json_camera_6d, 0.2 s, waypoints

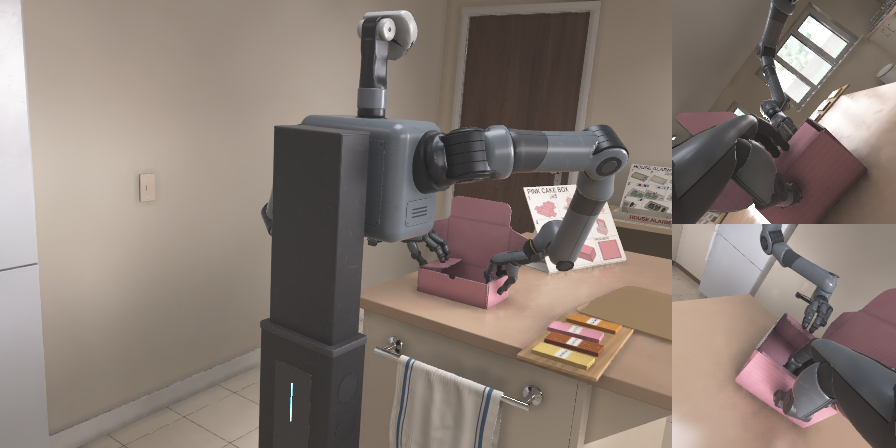R 446 179 1668, -17 93 33, -76 -34 56, 6, tips 18 38 122, 25 60 123, 6 60 123, -14 43 56. L 294 112 1790, 55 83 -9, -56 45 70, 50, tips 17 -14 123, 27 -80 125, 6 -81 125, -13 -40 66. Base. Camera 557, 5 -98 -22
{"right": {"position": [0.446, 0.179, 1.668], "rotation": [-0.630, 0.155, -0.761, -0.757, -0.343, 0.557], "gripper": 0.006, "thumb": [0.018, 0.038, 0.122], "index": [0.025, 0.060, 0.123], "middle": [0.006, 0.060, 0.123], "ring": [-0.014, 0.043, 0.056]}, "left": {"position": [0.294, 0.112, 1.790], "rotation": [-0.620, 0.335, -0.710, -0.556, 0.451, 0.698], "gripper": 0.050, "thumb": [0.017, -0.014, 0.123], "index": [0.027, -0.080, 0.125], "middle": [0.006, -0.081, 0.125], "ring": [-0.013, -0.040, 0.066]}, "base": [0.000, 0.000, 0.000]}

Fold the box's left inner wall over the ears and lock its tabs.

{"right": {"position": [0.446, 0.195, 1.670], "rotation": [-0.633, 0.123, -0.764, -0.751, -0.336, 0.569], "gripper": 0.000, "thumb": [0.018, 0.045, 0.119], "index": [0.025, 0.058, 0.122], "middle": [0.006, 0.058, 0.122], "ring": [-0.013, 0.042, 0.057]}, "left": {"position": [0.297, 0.119, 1.792], "rotation": [-0.618, 0.334, -0.712, -0.639, 0.314, 0.702], "gripper": 0.041, "thumb": [0.017, -0.019, 0.123], "index": [0.027, -0.077, 0.125], "middle": [0.006, -0.078, 0.125], "ring": [-0.013, -0.040, 0.064]}, "base": [0.000, 0.000, 0.000]}
